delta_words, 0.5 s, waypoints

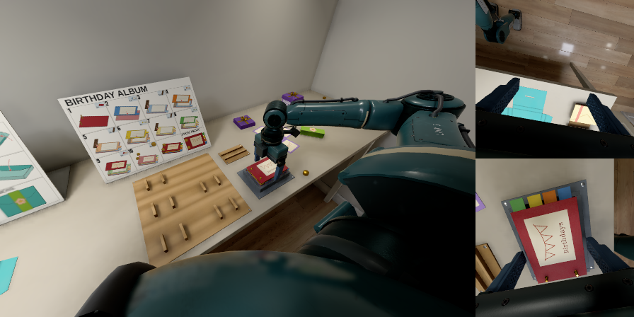R 105 425 395, 0 100 -1, 55 -1 -84, 99. L -553 234 -277, 0 100 0, -84 0 -54, 110. Base. Head -33 44. Camera 470, 0 70 72, 100 0 0

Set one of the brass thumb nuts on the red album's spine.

R right 3 up 19 tipaway 0 close 2 B500500500
